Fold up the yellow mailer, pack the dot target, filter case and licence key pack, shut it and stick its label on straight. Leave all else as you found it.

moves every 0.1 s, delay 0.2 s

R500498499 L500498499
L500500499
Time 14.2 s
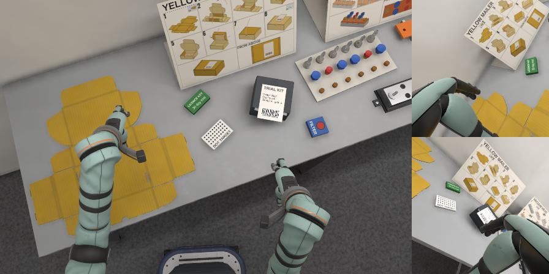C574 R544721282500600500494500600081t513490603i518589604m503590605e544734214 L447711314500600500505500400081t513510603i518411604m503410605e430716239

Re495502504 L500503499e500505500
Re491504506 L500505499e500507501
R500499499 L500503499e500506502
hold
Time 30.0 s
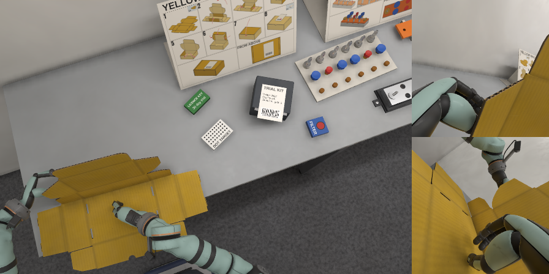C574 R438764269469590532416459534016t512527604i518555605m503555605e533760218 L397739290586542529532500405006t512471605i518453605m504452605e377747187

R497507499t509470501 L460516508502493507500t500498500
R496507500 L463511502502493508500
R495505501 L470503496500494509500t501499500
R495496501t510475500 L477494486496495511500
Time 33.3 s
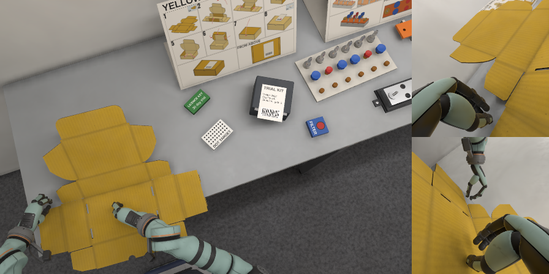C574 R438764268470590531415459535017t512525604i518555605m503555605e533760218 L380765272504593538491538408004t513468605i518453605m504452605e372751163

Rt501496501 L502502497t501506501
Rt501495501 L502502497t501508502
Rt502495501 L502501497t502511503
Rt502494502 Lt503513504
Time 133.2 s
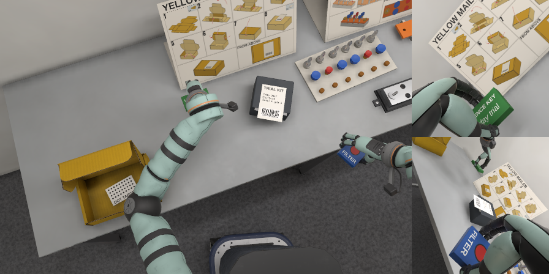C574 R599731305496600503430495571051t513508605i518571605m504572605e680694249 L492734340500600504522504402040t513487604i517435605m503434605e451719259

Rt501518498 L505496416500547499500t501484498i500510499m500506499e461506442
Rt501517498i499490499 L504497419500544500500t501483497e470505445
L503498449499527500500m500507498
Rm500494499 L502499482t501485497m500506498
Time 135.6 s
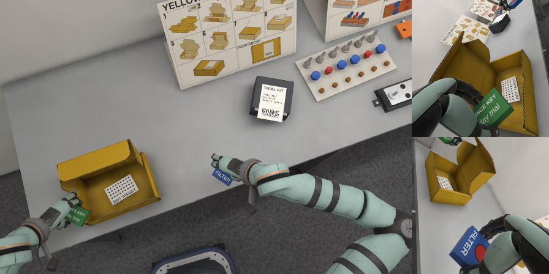C574 R505731290496600503417495555051t513508605i517571605m504572605e593695252 L404731261502600505460506409040t513487604i518434606m503434605e355722182

B496526511
B498516507
hold
R504500501
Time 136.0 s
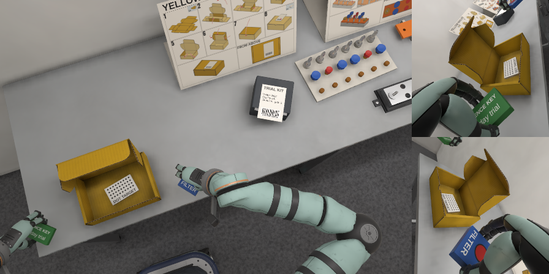C574 R487731284496600503415495552051t513508605i517571605m504572605e580694250 L387731251502600505464506407040t513487604i518434606m503434605e344722172

hold
hold
hold
hold
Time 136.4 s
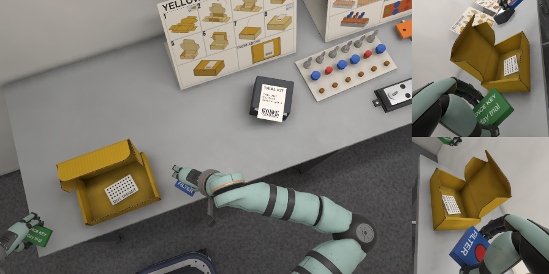C574 R487732285495600503415495552051t513508605i517571605m504572605e579695250 L388731251502600505464505407040t513487604i518434606m503434605e343722172

hold
hold
hold
hold
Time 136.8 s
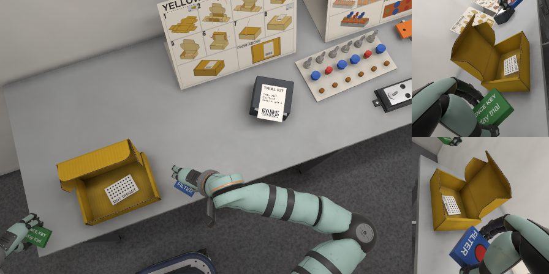C574 R487731284496600503414495552051t513508605i517571605m504572605e579695250 L387731251502600505464505407040t513487604i518434606m503434605e343722172

R479509489499510499500
R457519480498519498500
R448517480499520499500
R447513484500519499500
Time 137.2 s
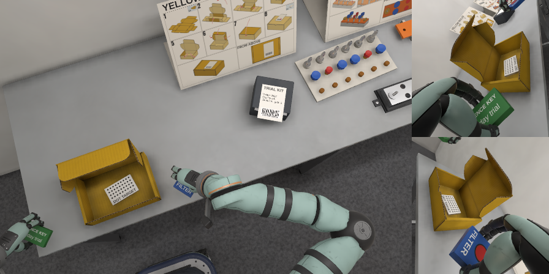C574 R481735282497600501420497560051t513508605i517571605m504572605e571701258 L388731251502600505464505407040t513487604i518434606m503434605e344722172

R446508489500517499500
R446503494500513499500
R449501497500509500500
R454502500500506500500
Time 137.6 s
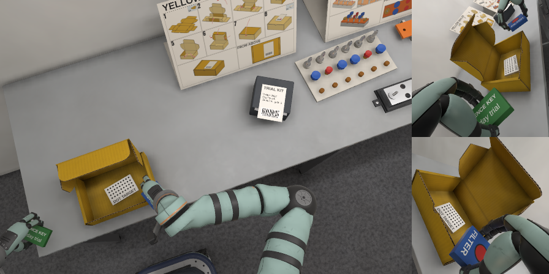C574 R457741277500600500439499579051t513508605i517571605m504572605e541709271 L387731251502600505464505407040t513487604i518434606m503434605e343722172

R463506504500503500500
R472511508
R479517510
R485521511
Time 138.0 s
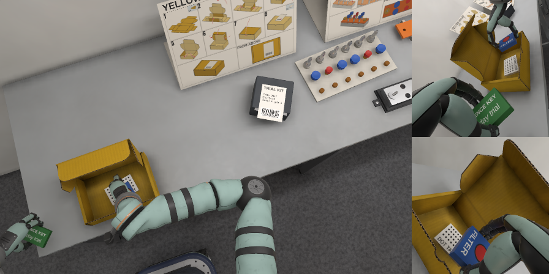C574 R439743278501600500446501584051t513508605i517571605m504572605e523712273 L387731251502600505464505407040t513487604i518434606m503434605e343722172

R492521508
R497520504
R500519502
R501518501
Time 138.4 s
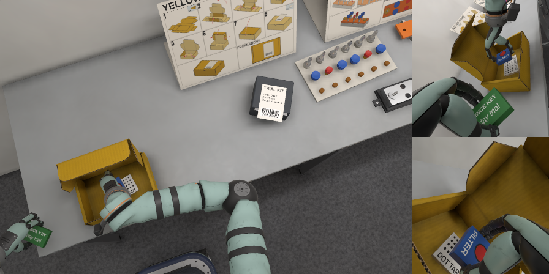C574 R432753282501600500446501584051t513508605i517571605m504572605e520717271 L387731251502600505464505407040t513487604i518434606m503434605e343722172

R501517500
R501515500
R501508500
R501502499
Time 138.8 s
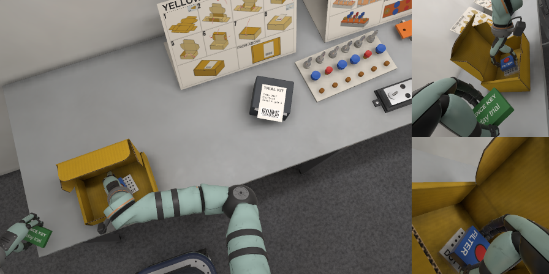C574 R432761283500600500445500584051t513508605i517571605m504572605e520721269 L387731251502600505464505407040t513487604i518434606m503434605e344722172

hold
hold
hold
Lt502487498i499508498m501505499
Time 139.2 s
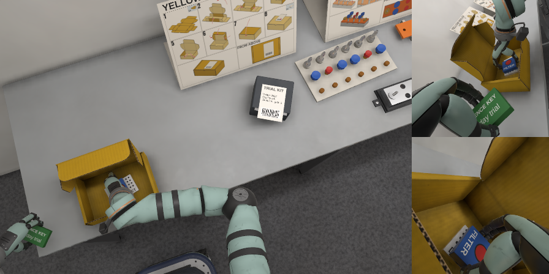C574 R432763283500600500445500584051t513508605i517571605m504572605e520722268 L387731251502600505464505407040t513487604i518434606m503434605e344722172

R501499501
hold
Lt501485497i499509499m500506499
Lt500483497i499510499
Li499511499
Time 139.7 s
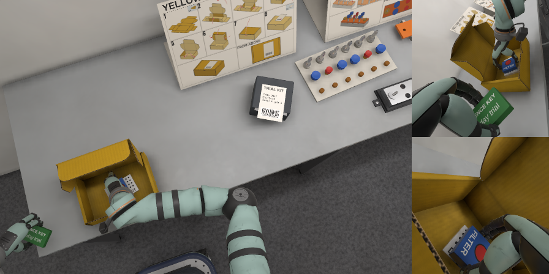C574 R432763283500600500445500584051t513508605i517571605m504572605e520722268 L387731251502600505464505407040t514487605i517434605m504434605e344722172

hold
Rt501508500i500495500m500497500
Rt500499500i500499500m500499500
Ri500501500m500501500 Lt500485498i500510499
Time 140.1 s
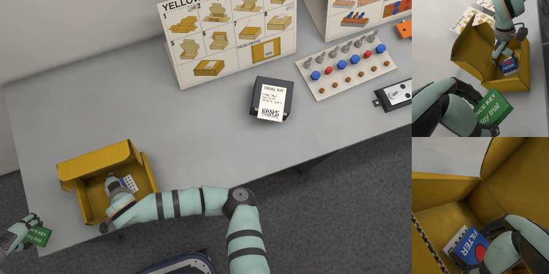C574 R432763283500600500445500584051t513508605i517571605m504572605e520722268 L387731251502600505464505407040t514486604i517434605m503434605e344722172

Rt500499500i500502500m500502500
Rt500499500i500503500m500503500 Lt500486498i500509499
Rt500498500i500503500m500503500 Lt500487498i500508499m501505499
Rt500492500i500508500m500508500 Lt500488498i500507499
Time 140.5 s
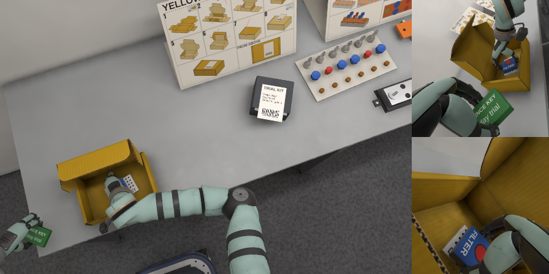C574 R432763283500600500445500584056t513505605i518574605m504574605e520722268 L387731251502600505464505407040t513487605i517435606m503434605e344722172

Rt500491500i500508500m500508500 Lt500489498m500504499
hold
Li500506499
Lt500486498i500508499m500505499
Lt500485497i500509498
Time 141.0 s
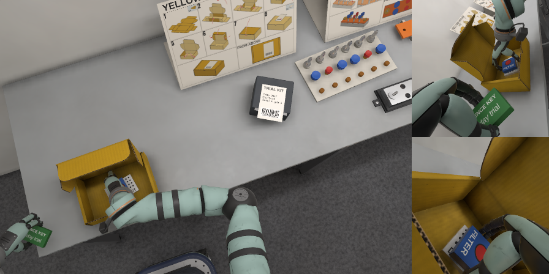C574 R432763283500600500445500584074t513496605i518582605m503582605e520722268 L387731251502600505464505407040t513487604i517435605m503434605e344722172

R501498500 Lt501484497i500510498
hold
R502494499 Lm501506499
R502488498
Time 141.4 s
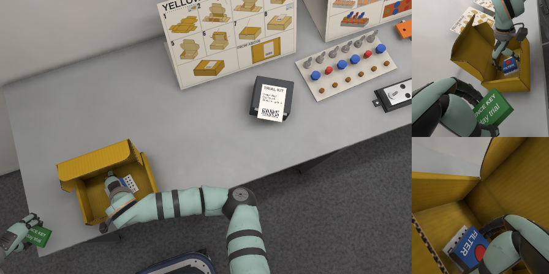C574 R432763283500600500445500584074t513496605i518582605m503582605e520722268 L387731251502600505464505407040t513487604i517435605m503434605e344722172

R504478498
R506466497
R510463495
R516468492
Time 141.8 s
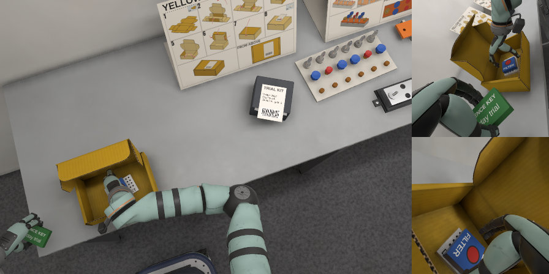C574 R433754283500600500445500584074t513496605i518582605m504582605e521718270 L387731251502600505464505407040t513487604i517435605m504434605e344722172

R525475490500498500500
R537481489500495500500
R547486490500493500500 L505499500500499500500
R553491493500491500500 L511502501500498500500
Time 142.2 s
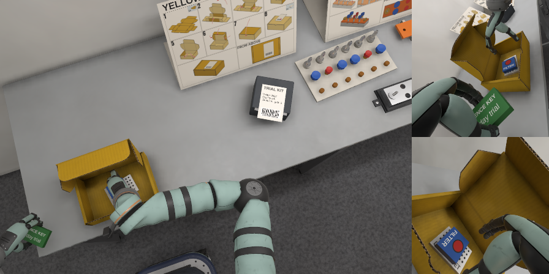C574 R444743279499600501442499582074t513496605i518582605m504582605e531712272 L387731251502600505464505407040t513487604i517435605m504434605e344722172

R555496499500489500500 L527508506499493501500
R555499508501487501500 L550516511498486501500e518513541
R554498515501485501500 L562517517498481500500e530517557
R552494517500483501500 L563513520498477500500e538512565
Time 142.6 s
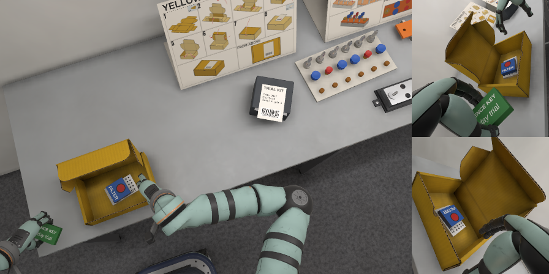C574 R467741279498600502430497571074t513496605i518582605m504582605e559708264 L399736254501600503475503403040t513487604i517435605m504434605e348725182

R543485514501485501500 L557509526499477500500e544505566
R529474508501489501500 L550504533499480500500e548499560
R515476503500493500500 L539503535499485500500
R505487500500497500500 L525505532500492500500
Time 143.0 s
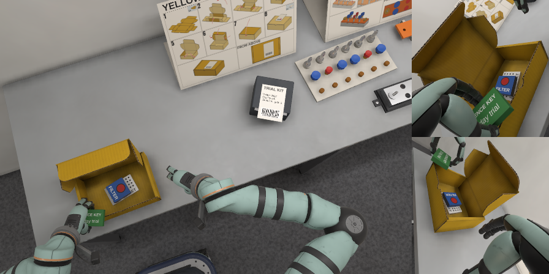C574 R486734285495600503416495554074t513496605i518582605m504582605e578695252 L425741266500600500508500400040t513487604i517435605m504434605e366728209

L514511529
L507519526
L504522519501500500500
L502520511
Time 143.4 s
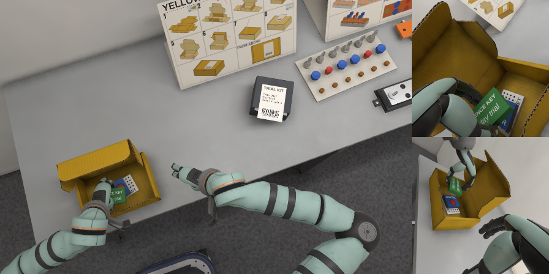C574 R487731285495600503415494552074t513496605i518582605m504582605e580692251 L433747280500600499515499401040t513487604i517435605m504434605e378728218

L500517505
L499515501
L498513500
L498511499
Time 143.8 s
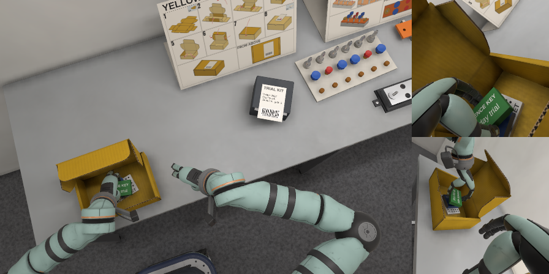C574 R487731285495600503415495552074t513496605i518582605m504582605e580692251 L434755283499600500516500401040t513487604i517435605m504434605e379730217

L498507499
L499502499
hold
hold
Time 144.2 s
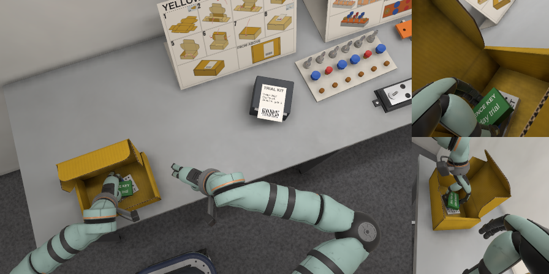C574 R487731285495600503415495552074t513496605i518582605m504582605e580692251 L433759283499600500516500401040t513487604i517435605m504434605e379731215

hold
hold
R499499498 L499499499t502484498i500509499m499506499
R498499498
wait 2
Lt502486498i500508499m500505499
